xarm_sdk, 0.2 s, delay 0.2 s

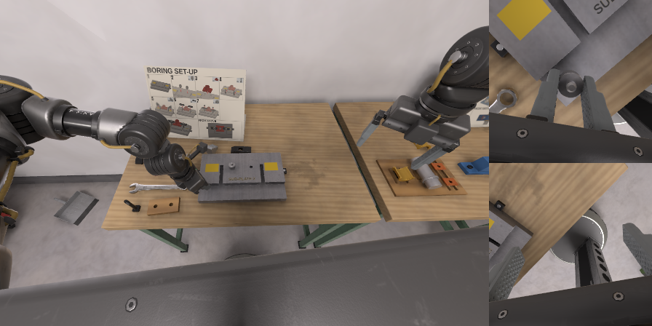R 334 -373 313, 1 0 -100, -64 -77 0, 110. L 420 97 93, 16 -26 -95, -85 -52 0, 25. Base. Camera 121 -8 643, 55 -6 -83, -12 -99 0
right.set_servo_cartesian([333.8, -372.6, 313.1, -179.8, -0.2, -40.0])
right.set_gripper_position(850)
left.set_servo_cartesian([420.2, 96.9, 92.6, 179.8, -17.8, -58.5])
left.set_gripper_position(192)
base.move(0.0, 0.0, 0.0)

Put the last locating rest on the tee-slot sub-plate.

right.set_servo_cartesian([333.7, -372.6, 313.1, -179.7, -0.2, -40.0])
left.set_servo_cartesian([448.1, 0.5, 100.1, 180.1, -17.9, -54.0])
left.set_gripper_position(3)
